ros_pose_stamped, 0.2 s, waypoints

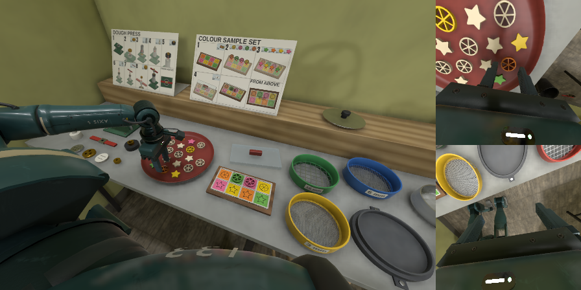R 316 -271 221, 0 0 -100, 0 -100 0, 110. L 338 409 43, -1 1 -100, -96 -28 1, 43. Base. Head 30 42. Camera 102 41 483, 65 37 -67, 49 -87 0
right_pose: {position: {x: 0.3160, y: -0.2707, z: 0.2211}, orientation: {x: -1.000, y: 0.000, z: 0.000, w: 0.001}}
right_gripper: {position: 0.1100}
left_pose: {position: {x: 0.3376, y: 0.4087, z: 0.0429}, orientation: {x: -0.801, y: 0.599, z: 0.006, w: 0.001}}
left_gripper: {position: 0.0434}
base: {forward: 0.0000, left: 0.0000, turn_left: 0.000}
head: {pan: 0.518, tilt: 0.733}

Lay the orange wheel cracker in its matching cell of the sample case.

left_pose: {position: {x: 0.3361, y: 0.4093, z: 0.0242}, orientation: {x: -0.800, y: 0.600, z: 0.008, w: 0.001}}
base: {forward: 0.0001, left: -0.0002, turn_left: 0.000}
head: {pan: 0.516, tilt: 0.733}
